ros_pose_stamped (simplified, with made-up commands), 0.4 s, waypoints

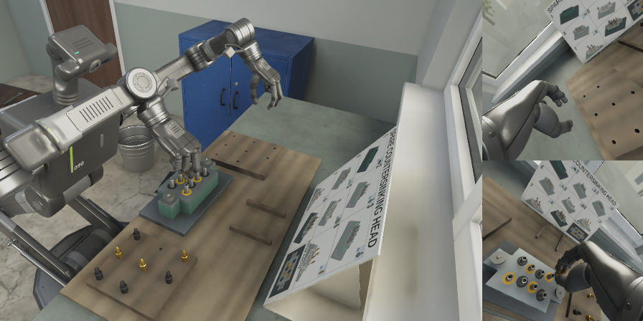R 521 -44 141, 0 0 -100, 100 -4 0, 6, tips 15 34 124, 24 54 125, 6 55 126, -10 42 57, -22 41 52. L 564 346 163, 0 0 -100, -100 4 0, 37, tips 15 -21 124, 24 -72 125, 6 -73 125, -10 -40 66, -21 -39 60. Base. Camera 875 -550 633, -31 74 -60, 91 42 5
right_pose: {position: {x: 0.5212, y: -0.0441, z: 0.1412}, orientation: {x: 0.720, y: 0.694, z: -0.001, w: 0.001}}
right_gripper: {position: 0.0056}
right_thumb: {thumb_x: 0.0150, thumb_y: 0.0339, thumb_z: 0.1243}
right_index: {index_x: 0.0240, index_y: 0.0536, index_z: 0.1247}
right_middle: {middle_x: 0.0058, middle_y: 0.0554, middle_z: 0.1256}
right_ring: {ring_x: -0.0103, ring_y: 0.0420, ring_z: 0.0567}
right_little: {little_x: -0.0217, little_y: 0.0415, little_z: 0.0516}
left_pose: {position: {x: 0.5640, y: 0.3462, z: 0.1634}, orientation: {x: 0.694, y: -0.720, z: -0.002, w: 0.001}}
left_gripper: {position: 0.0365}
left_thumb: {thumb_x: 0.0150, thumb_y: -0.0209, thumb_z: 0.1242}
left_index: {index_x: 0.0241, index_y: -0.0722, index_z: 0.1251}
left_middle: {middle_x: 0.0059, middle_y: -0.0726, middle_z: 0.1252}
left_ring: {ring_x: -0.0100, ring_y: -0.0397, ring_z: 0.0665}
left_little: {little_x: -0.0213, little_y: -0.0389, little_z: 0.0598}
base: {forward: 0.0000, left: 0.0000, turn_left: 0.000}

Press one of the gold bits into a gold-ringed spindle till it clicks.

right_pose: {position: {x: 0.5208, y: -0.0447, z: 0.1372}, orientation: {x: 0.720, y: 0.694, z: 0.000, w: -0.001}}
right_gripper: {position: 0.0000}
right_thumb: {thumb_x: 0.0145, thumb_y: 0.0421, thumb_z: 0.1213}
right_index: {index_x: 0.0228, index_y: 0.0514, index_z: 0.1238}
right_middle: {middle_x: 0.0057, middle_y: 0.0484, middle_z: 0.1226}
right_ring: {ring_x: -0.0103, ring_y: 0.0430, ring_z: 0.0557}
right_little: {little_x: -0.0215, little_y: 0.0422, little_z: 0.0508}
left_pose: {position: {x: 0.5638, y: 0.3459, z: 0.1639}, orientation: {x: 0.694, y: -0.720, z: -0.002, w: 0.000}}
left_gripper: {position: 0.0363}
left_thumb: {thumb_x: 0.0156, thumb_y: -0.0210, thumb_z: 0.1242}
left_index: {index_x: 0.0243, index_y: -0.0723, index_z: 0.1258}
left_middle: {middle_x: 0.0053, middle_y: -0.0719, middle_z: 0.1255}
left_ring: {ring_x: -0.0100, ring_y: -0.0394, ring_z: 0.0659}
left_little: {little_x: -0.0209, little_y: -0.0392, little_z: 0.0591}
base: {forward: 0.0000, left: -0.0001, turn_left: 0.000}
